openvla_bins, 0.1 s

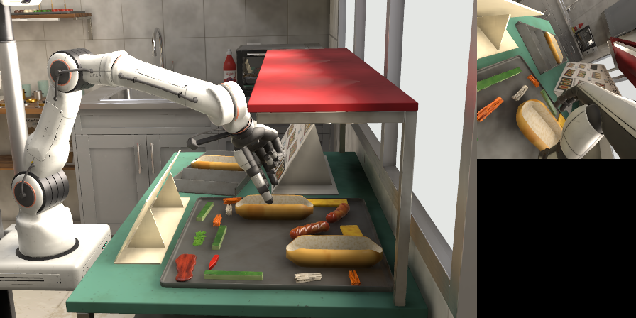R 75 73 1428, 44 87 21, 8 -27 96, 106, tips 21 3 177, 34 130 178, 9 130 178, -14 57 94, -30 55 84. Base. Camera 540, -2 -96 -27

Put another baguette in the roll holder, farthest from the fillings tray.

129 132 130 129 127 131 198 128 128 128 128 128 128 128 128 128 128 128 128 128 128 128 128 128 128
